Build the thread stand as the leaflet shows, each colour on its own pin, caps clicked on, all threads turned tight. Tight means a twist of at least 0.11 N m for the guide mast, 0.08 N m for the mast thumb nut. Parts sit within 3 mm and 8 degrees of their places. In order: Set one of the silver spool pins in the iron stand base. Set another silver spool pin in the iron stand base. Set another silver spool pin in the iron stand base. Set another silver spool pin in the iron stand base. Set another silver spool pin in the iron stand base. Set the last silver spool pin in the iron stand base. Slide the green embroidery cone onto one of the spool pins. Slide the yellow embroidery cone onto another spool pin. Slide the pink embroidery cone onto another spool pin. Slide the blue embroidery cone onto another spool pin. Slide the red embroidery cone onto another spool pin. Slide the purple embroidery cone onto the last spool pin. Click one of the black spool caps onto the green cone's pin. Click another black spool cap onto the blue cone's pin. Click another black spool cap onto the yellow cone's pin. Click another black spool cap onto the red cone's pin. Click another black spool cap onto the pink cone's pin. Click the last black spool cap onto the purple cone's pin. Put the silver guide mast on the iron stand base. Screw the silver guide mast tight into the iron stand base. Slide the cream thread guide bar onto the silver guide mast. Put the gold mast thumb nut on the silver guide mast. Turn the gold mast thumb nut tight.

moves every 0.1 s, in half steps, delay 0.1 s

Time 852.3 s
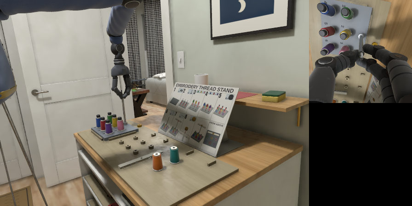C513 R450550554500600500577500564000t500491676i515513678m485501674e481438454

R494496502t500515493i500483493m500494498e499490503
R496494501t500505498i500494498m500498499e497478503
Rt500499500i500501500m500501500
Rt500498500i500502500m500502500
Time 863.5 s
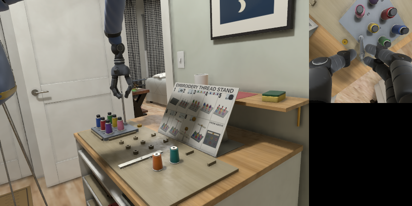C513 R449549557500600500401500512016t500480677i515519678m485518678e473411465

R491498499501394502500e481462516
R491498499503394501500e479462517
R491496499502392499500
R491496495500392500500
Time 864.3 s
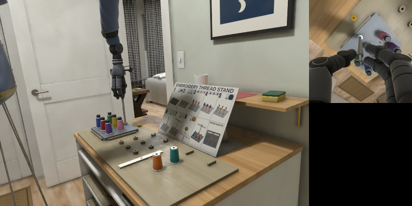C513 R447550556500600500486500401016t500480677i515519678m485518678e463394472

R497498493500394500500
R500498494500394500500e468464523
R500498496501394502500
R503496497501394502500e465466525
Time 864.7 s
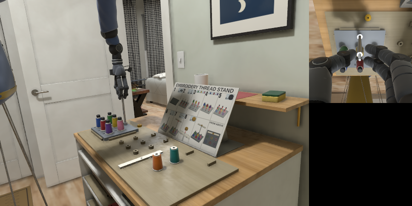C513 R447550555500600500559500419016t500480677i515519678m485518678e457386476

R503498497500392500500
R504496499500392500500
R504496499501394502500
R506496498501396502500e463476527
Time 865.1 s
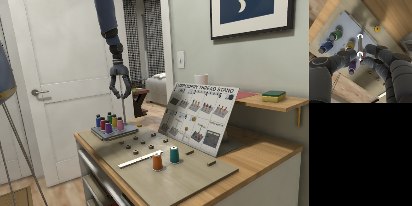C513 R448550554500600499599500483016t500480677i515519678m485518678e448379482

R504498500501400502500
R503498503500416500500
R501498502500454500500
R498496501
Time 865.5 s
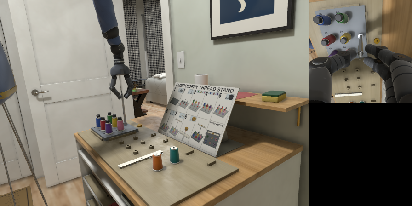C513 R450550554500600499589500546016t500480677i515519678m485518678e440374487

hold
hold
R496500501t500505500i500496500m500496500e520516490
R496500501e526520485
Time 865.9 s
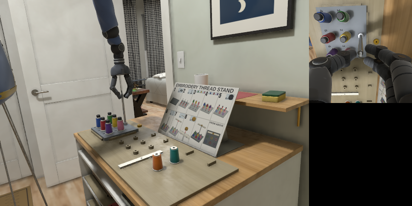C513 R450549554500600500588500548016t500480677i515519678m485518678e440373488

R498500501t500505500i500496500m500496500
Rt500505500i500495500m500496500
Rt500505500m500496500
R496498501500506500500t500501500i500495500m500496500e513510495
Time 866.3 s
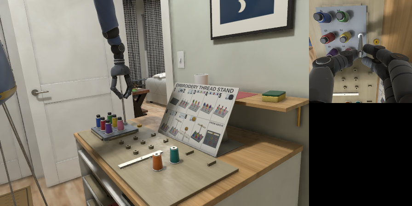C513 R450550554500600500588500548005t500486677i515514678m485514678e443375486

R494498500500536500500i500501500m500496501e534524478
R493500498500570500500m500496500
R491500499499588498500t500503499i500498499m500500499
R492498501499590498500t500512495i500490496m500494496e525522486
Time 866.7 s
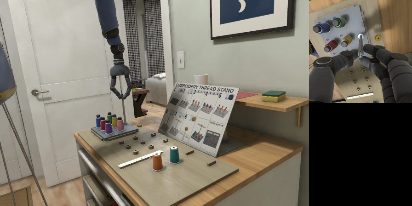C513 R449550554499600500599501516003t500486677i515515678m485509678e448378482

R491498504499588498500t500520491i500483494m500489494e520520490
R490498506499594498500t500525487i500481492m500485493e528528485
R492498507499602498500t500523488i500481492e538538476
R497498508500606500500i500480491e538540476
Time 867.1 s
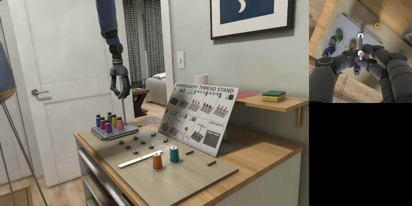C513 R447550554500600500587500451000t500490676i515513678m485501674e453383478

R497496510499606498500t500521489
R499496509499606498500
R502498510499608498500
R503498507499608498500e531544479
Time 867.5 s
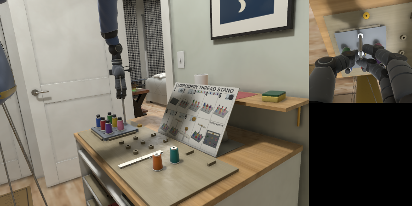C513 R446550555499600500529500404000t500490676i515512678m485501674e460391474

R505498507499606498500e526540483
R507496506499606498500e526542483
R509498505499608498500e528546483
R510498503499608498500e526546483
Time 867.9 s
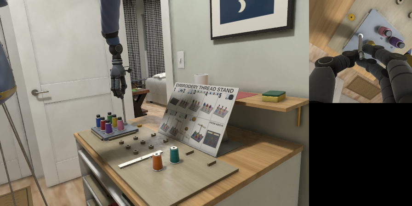C513 R446550557499600500454500411000t500490676i515513678m485501674e466399470

R509496501499606498500e524546484
R508498499499606498500e523546482
R509498496499608498500e521544483
R509498494497608499500e519542484
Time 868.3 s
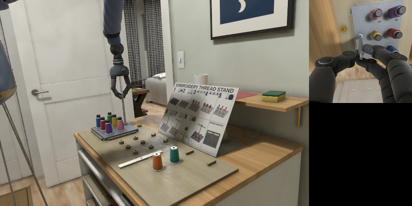C513 R448550559499600501405500468000t500491676i515513678m485501674e471408466

R508498493497606499500e518540484
R505498491499606498500
R505496490499604498500t500519489i500478490
R502498488497602499500e516542485
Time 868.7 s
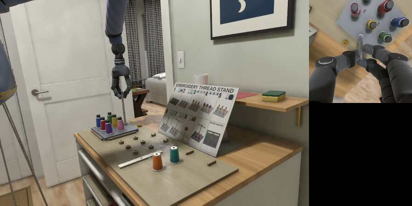C513 R450550558500600501410499543000t500491676i515513678m485501674e475416462

R500498489497602499500e511532489
R498496490497602499500
R496496489497600499500
R496498489497600499500e511538489
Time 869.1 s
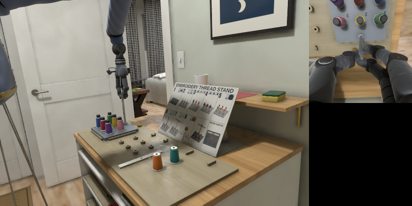C513 R451550557500600501463499593000t500491675i515514678m485501674e478424459

R494498490499600498500e509534490
R493496492499602498500e507530491
R491496493498602501500e506536493
R489496494498600501500e506534493
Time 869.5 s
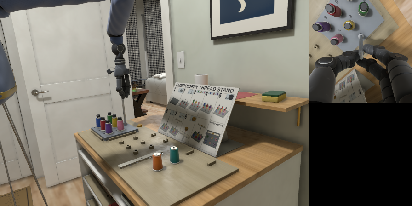C513 R451550555500600501535499594000t500491675i515513678m485501674e480431456

R490496495497588499500e505528496
R491496499499552498500e502516499
R494496500
R496496501500502500500
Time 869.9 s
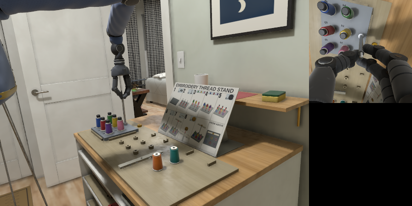C513 R450550554500600500576499565000t500491675i515513678m485501674e481436455

hold
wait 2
Rt500517492i500479491m500493497e498492505
R496494501t500508497i500490497m500497499e496480506
Rt500499500i500501500m500501500e497484503
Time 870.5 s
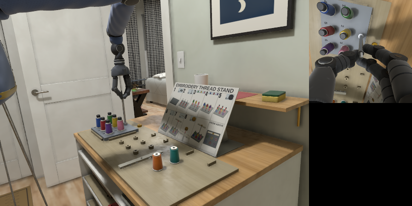C513 R450550554500600500576500565000t500491676i515513678m485501674e481435455

Rt500499500i500502500m500502500
Rt500497500i500503500m500503500
Rt500497499i500503499m500504500
Rt500493500i500505500m500510502
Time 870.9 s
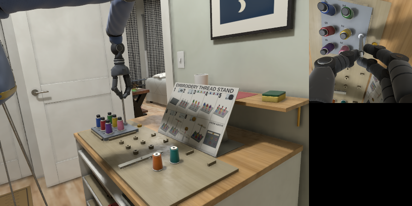C513 R450550554500600500576500565000t500488676i515516679m485503674e481433455

R498498501500494500500t500492500i500504500m500512503e499496503
R499498503500464500500i500501500m500511503e493472509
R500498504500432500500t500497500m500507502
R500498506500410500500m500504502e490466513
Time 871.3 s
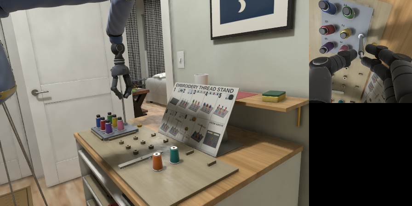C513 R450550554500600500569500572014t500480676i515520678m485514676e480430456

R500496506500402500500m500503501
R500496506500400500500
R498498507501398502500e490470513
R498498507501400502500
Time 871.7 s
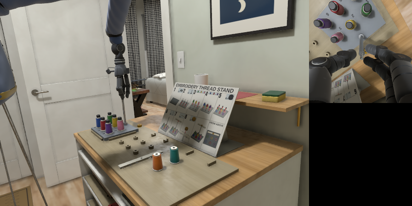C513 R451550555500600500508500600016t500480676i515519678m485518678e478423459

R497496508500404500500
R492498507500408500500
R492496507500406500500e494490511
R493498505500400500500e492486512
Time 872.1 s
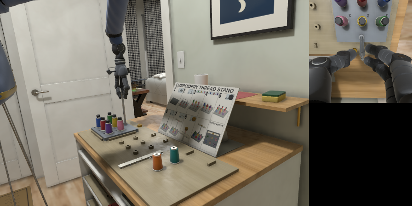C513 R451550557500600500442500581017t500480676i515519678m485518678e475417462

R493500503500396500500e488474513
R491498504501394502500e481460518
R489496504501394502500
R490496502502394499500
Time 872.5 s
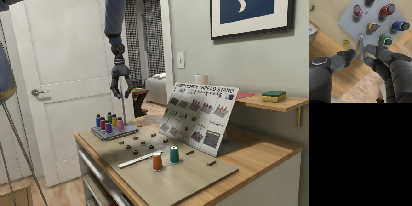C513 R449550557500600500402500520017t500480676i515519678m485518678e472411465

R489496500502392499500e481464516
R491498499500392500500e478462520
R492498497500394500500e476462520
R492498497501394502500
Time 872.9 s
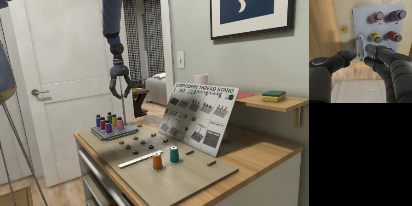C513 R448550558500600500416500446017t500480676i515519678m485518678e468402469

R493496494501394502500
R495496493500394500500e473462519
R495498493500394500500e470460523
R496496495501394502500e468462523
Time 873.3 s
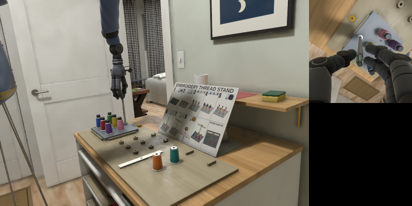C513 R447550556500600500477500403017t500480676i515519678m485518678e463394472

R498496494501394502500
R500498494500394500500
R502498493500392500500
R502498495501392502500e465468525
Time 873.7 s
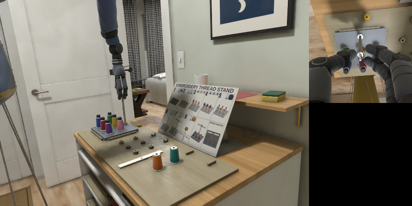C513 R447550555500600500551500414017t500480676i515519678m485518678e456385477

R504496499501394502500
R504496499500394500500
R504496499500394500500
R504498500501396502500e461478532
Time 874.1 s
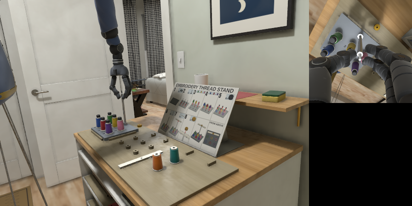C513 R448550554500600500597500474017t500480676i515519678m485518678e447378482

R505498502501400502500e468484528
R503498501500416500500e486496514
R502496499500452500500
hold
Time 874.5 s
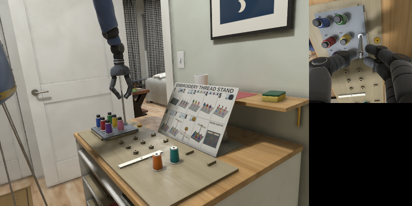C513 R449550554500600500590500543017t500480676i515519678m485518678e441374487

R498498501
hold
hold
hold
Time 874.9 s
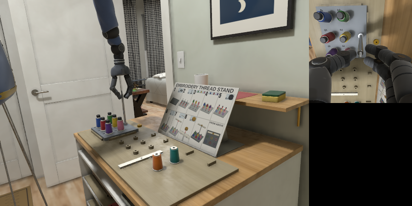C513 R450550554500600500587500549017t500480676i515519678m485518678e441374487

hold
hold
R496498501t500504500i500495500m500495500
Re513512495
R496500501t500504500i500495500
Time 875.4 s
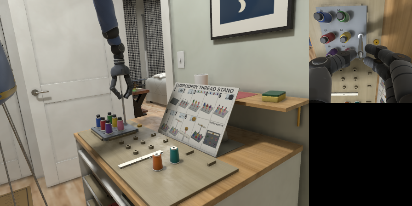C513 R449550554500600500587500549013t500481676i515517678m485517678e441374487

Rt500504500i500495500m500495500
Rt500504500i500495500m500495500
Rt500504500i500499500m500495500
R496498500500514500500t500499500i500501499m500495500e526518485
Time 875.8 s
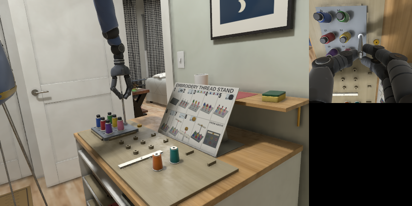C513 R449550554500600500587500549004t500486676i515513679m485511678e442375486

R493498498500550500500t500506497i500493497m500496498
R493500498500582500500t500514493i500485494m500490495e554540464
R490500502499596498500t500522489i500479492m500485492e579570445
R488498503499600498500e605608424
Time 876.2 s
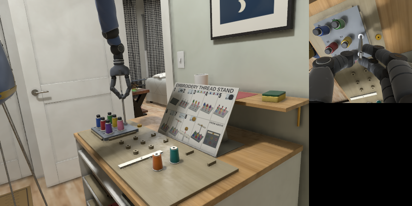C513 R449550554500600500599500510000t500488675i515512678m485504675e449379481

R491498504499602498500i500480491e594610433
R493498505500604500500i500479491
R492498507499604498500t500520490
R492498507497606499500
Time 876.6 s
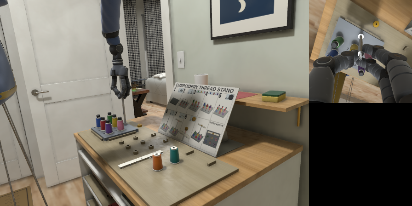C513 R447550554499600501580501441000t500489675i515512678m485500674e466398468

R495498509497606499500
R497500508500606500500e520544490
R498500507499606498500
R500498506499606498500
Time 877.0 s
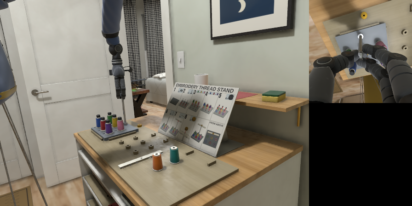C513 R446550556499600500517500401000t500489675i515512678m485500674e471407465

R503498507499606498500
R504498505500606500500e515542490
R503500503500606500500
R505498502499602498500e506520498
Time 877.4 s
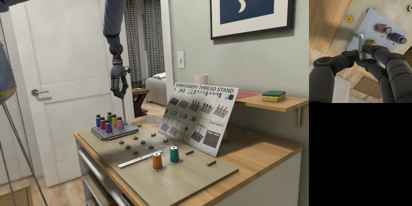C513 R447550557499600501444500417000t500489675i515512678m485500674e474415463

R504498500499598498500
R504498500499596498500e509528494
R506498498500598500500
R505500496497602499500e510534492
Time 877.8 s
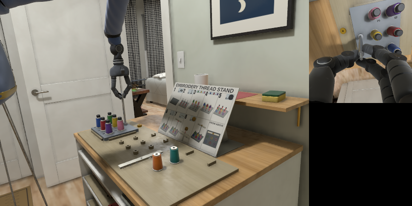C513 R448550558500600501403500474000t500489675i515513678m485500674e476420462

R504498494497604499500
R502498495499604498500
R500498496499576498500
R499498496499536498500t500518491i500478490
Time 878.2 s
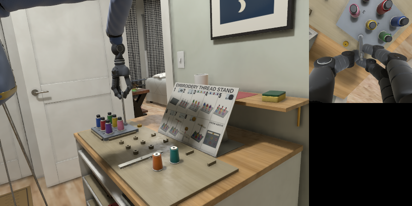C513 R450550558500600501411500545000t500490675i515513678m485500674e478428459

hold
hold
Rt500516492i500480491m500494497e497486503
Rt500508497i500491497m500497499e494474507
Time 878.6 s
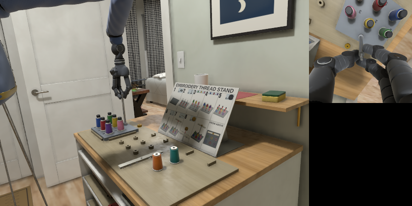C513 R450550558500600500415500552000t500490675i515513678m485500674e479429459

Rt500499500i500501500m500501500
R495496498t500498500i500502500m500502500
R496498500t500497500i500502500m500503500
Rt500497499i500503499m500504500
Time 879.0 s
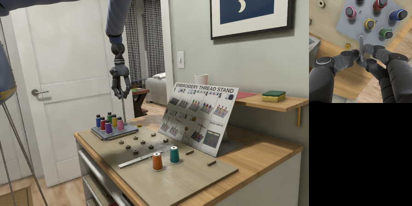C513 R450550557500600500415500552000t500487676i515515679m485501674e478426460

Rt500493500i500506499m500512502
R496498501498500501500t500492501m500513503
R498500501487500510500t500495501i500503500m500513503e485490534
R500502500472500517500m500508502e467472569
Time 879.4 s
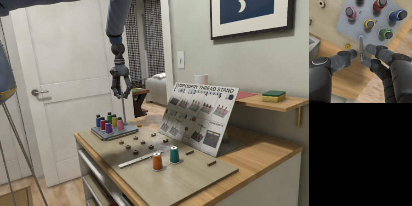C513 R450550557499600499415500552014t500480676i515520678m485513676e478426460

R499500503465500520500i500499500m500505501e448452596
R499498503465500520500m500503501e437454607
R501494502465500520500e433470608
R502496499469500519500e430484607
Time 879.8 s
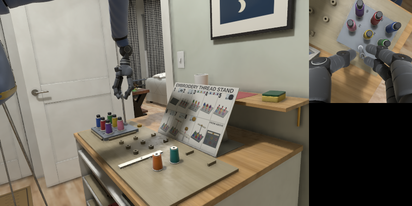C513 R450551556485596476415500552018t500479676i515520678m485519678e468417477

R500496500479500513500
hold
hold
hold
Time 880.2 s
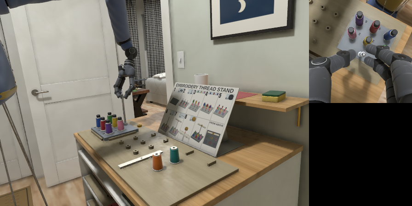C513 R450550556478591464415500552018t500479676i515520678m485519678e459415491

hold
hold
Rt500504500i500495500m500495500
hold
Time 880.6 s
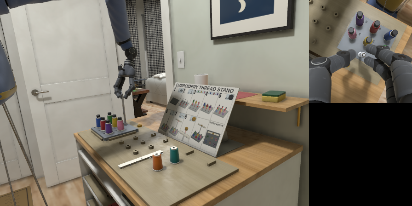C513 R450550556478591464415500552018t500479676i515520678m485519678e459415491

Rt500504500i500495500
R497498499t500504500i500495500m500495500
Rt500504500i500495500m500495500
Rt500504500i500495500m500495500
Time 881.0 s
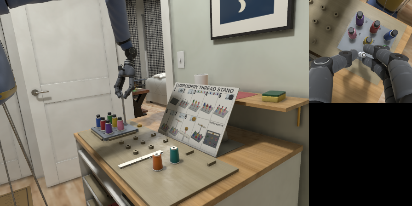C513 R450550556478591464415500552007t500484676i515514678m485514678e459415491

Rt500504501i500495500m500501500
Rt500504501i500495500
R497498499500510500500t500502500
R499498498500530500500t500507496i500494497m500490497
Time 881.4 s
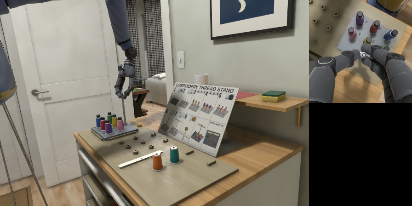C513 R450550556478591464415500553001t500488677i515509679m485514678e459415491

R500500496500546500500t500514492i500489494m500485495e538530455
R500498496500552500500t500516491i500488493m500485494
R498498494500552500500m500485494
R499498496500552500500t500517491i500488494m500482492
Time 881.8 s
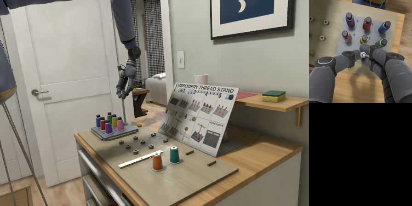C513 R450551555468591473436500577000t500490675i515507677m485513678e467419482

R497496497500552500500t500518490i500487493m500480491
R497496497498552501500t500519490i500486493m500479490
R497496497498552501500
R497496499500552500500m500477489
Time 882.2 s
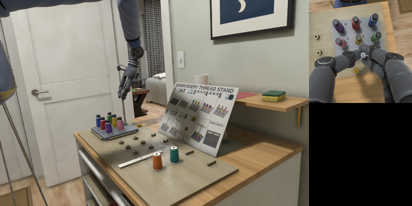C513 R450550555460591487468500595000t500491675i515505676m485514679e476428466

R497498499500552500500e528540429
R497496499500552500500i500489495
R497496499498552501500
R497496499499552503500
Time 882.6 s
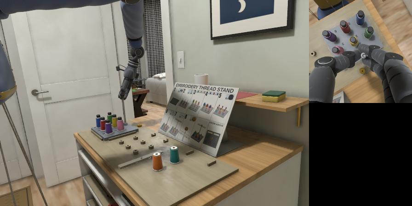C513 R449550554459591502505500600000t500491675i515504676m485514679e483436450

R497498499501552502500
R497498499500552500500i500492495m500476488e517538433
R499496498500542500500
hold
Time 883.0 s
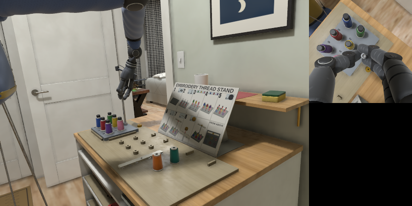C513 R449550554462591517539499592000t500491675i515502676m485514679e486445435

Ri500492496m500474488
hold
hold
Rt500509496i500496498m500486494
Rt500501500i500500499m500499500
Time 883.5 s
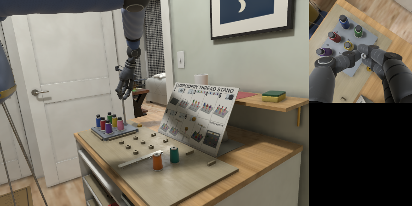C513 R449550554463591519544499590000t500492675i515502676m485514679e487446432

Rt500498500i500502500m500502500
Rt500497500i500503500m500503500
R501496502t500496499i500503499m500504499
Rt500492500i500513500m500507499
R500496500t500491501i500515500
